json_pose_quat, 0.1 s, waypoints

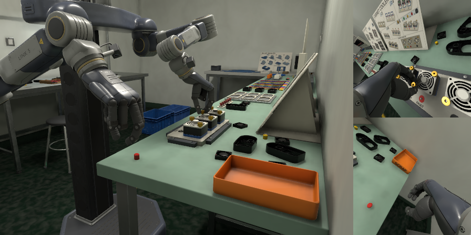R 452 -415 99, -1 0 -100, 100 0 -1, 24, tips 15 28 125, 24 66 126, 7 66 126, -10 40 66, -21 39 59. L 462 -6 70, 0 0 -100, -66 -75 0, 7, tips 15 -36 124, 24 -58 125, 6 -58 124, -10 -43 56, -22 -42 51. Base. Camera 775 -791 267, -45 85 -26, 88 47 0
{"right": {"position": [0.452, -0.415, 0.099], "rotation": [0.003, -0.708, -0.706, 0.002], "gripper": 0.024, "thumb": [0.015, 0.028, 0.125], "index": [0.024, 0.066, 0.126], "middle": [0.007, 0.066, 0.126], "ring": [-0.010, 0.040, 0.066], "little": [-0.021, 0.039, 0.059]}, "left": {"position": [0.462, -0.006, 0.070], "rotation": [0.000, 0.935, -0.354, -0.001], "gripper": 0.007, "thumb": [0.015, -0.036, 0.124], "index": [0.024, -0.058, 0.125], "middle": [0.006, -0.058, 0.124], "ring": [-0.010, -0.043, 0.056], "little": [-0.022, -0.042, 0.051]}, "base": [0.000, 0.000, 0.000]}

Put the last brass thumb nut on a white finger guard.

{"right": {"rotation": [0.003, -0.709, -0.705, 0.001], "gripper": 0.023, "thumb": [0.014, 0.027, 0.125]}, "left": {"position": [0.463, -0.006, 0.069], "rotation": [0.000, 0.869, -0.494, 0.003], "gripper": 0.000, "thumb": [0.015, -0.047, 0.121], "index": [0.023, -0.052, 0.123], "middle": [0.006, -0.052, 0.122], "little": [-0.021, -0.042, 0.051]}}
